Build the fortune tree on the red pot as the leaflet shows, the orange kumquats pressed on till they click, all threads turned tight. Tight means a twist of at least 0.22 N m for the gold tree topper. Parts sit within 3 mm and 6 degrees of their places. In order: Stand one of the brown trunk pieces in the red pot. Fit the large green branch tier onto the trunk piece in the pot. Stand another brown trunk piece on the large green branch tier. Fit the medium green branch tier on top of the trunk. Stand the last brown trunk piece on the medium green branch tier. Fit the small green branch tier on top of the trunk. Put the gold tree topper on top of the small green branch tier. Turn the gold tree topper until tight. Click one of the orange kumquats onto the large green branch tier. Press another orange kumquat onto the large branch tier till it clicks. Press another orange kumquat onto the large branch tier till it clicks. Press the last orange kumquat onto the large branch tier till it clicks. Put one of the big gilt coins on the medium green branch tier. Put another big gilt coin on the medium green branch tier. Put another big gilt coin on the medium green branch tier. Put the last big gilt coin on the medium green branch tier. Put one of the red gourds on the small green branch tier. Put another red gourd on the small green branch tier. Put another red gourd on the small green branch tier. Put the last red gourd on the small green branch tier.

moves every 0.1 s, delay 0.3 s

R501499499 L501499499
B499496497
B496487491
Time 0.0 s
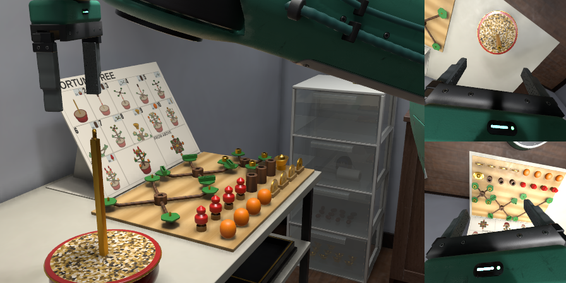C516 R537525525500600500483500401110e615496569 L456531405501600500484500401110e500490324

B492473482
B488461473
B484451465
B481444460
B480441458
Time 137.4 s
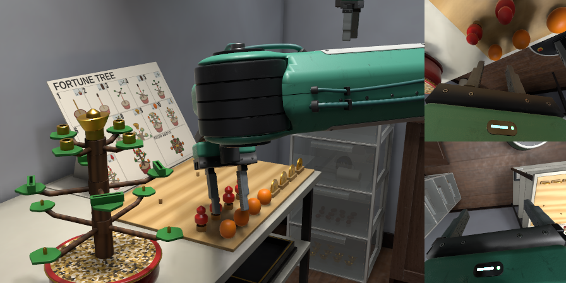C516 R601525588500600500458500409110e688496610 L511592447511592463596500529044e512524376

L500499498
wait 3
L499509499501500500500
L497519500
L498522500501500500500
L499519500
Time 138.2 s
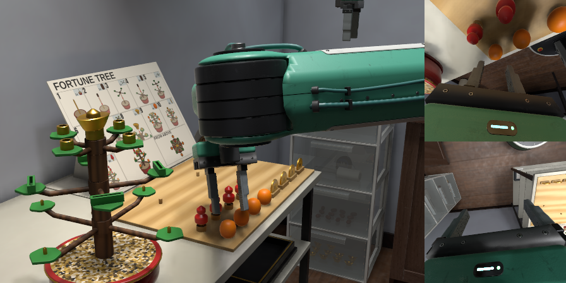C516 R601525588500600500458500409110e688496610 L511592447511592463596500528044e512524376

L500516500
L501511499
L501505499
hold
hold
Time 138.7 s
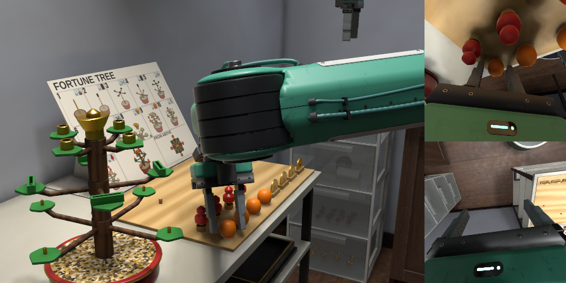C516 R601525588500600500458500409110e688496610 L510602447511593464596500529044e512529377

L500500500501500500460
L500500499501500500460
L501499499500500500460
L501499499500500500490
L501499499500500500490
L500499499500500500490
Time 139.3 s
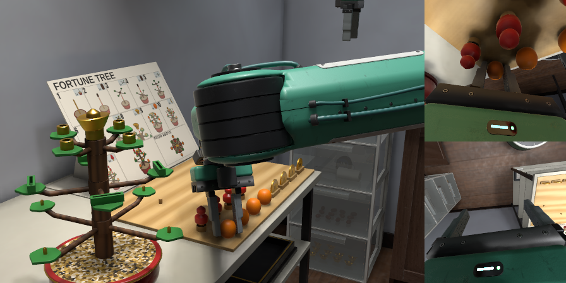C516 R601525588500600500458500409110e688496610 L510603447511593465596500529030e513530377

hold
hold
hold
L501500499
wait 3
L500490499e499492502
L500481498
L496474494500501501500
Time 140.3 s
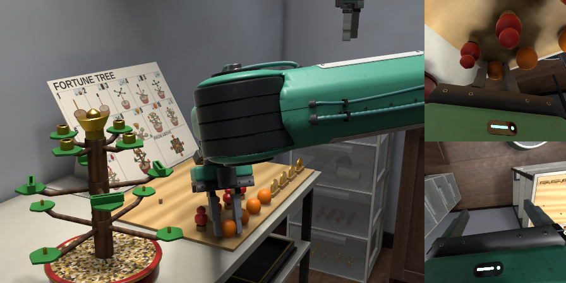C516 R601525588500600500458500409110e688496610 L510603447511593464596500528029e513530377

L490472489
L477474486500502500500
L465480486500502499500
L455485493500502500500
L449488501500503500500
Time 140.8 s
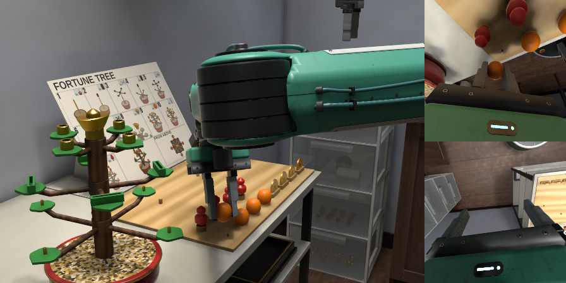C516 R601525588500600500458500409110e688496610 L507592445510593465596500527029e513524374

L446488505
L445488504500503501500
L446487499500504501500
L447485494500504501500
L449482488500503501500
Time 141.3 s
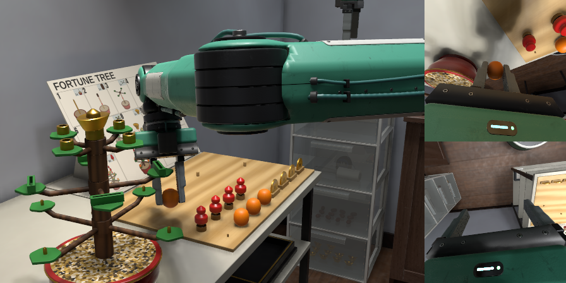C516 R601525588500600500458500409110e688496610 L484586443510593464597499524029e512521377

L450481483500503501500
L451480481500503501500
L452479480499503501500
L456478476499503501500
L463479472500504501500
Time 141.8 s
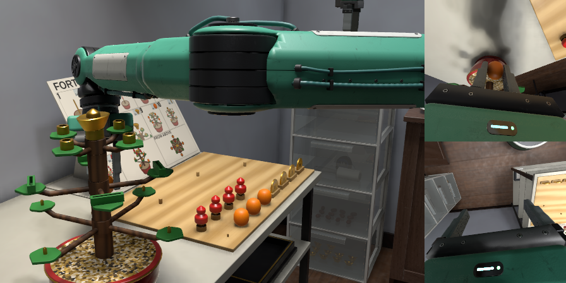C516 R601525588500600500458500409110e688496610 L453577438508593464598499518029e510517386

L476482467500504501500
L489486464500503501500
L500492466500502501500
L505496472500502500500
L507499480
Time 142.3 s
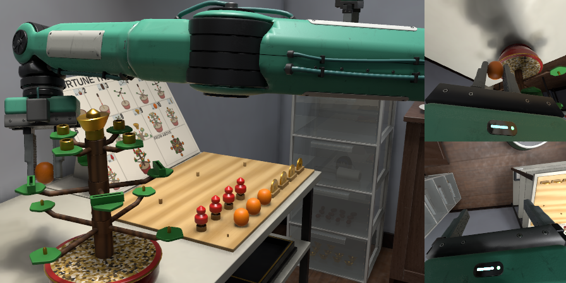C516 R601525588500600500458500409110e688496610 L435567424505593463599499512029e509513393

L506501486500501500500e503496488
L504501493e501497495
hold
L502499500
hold
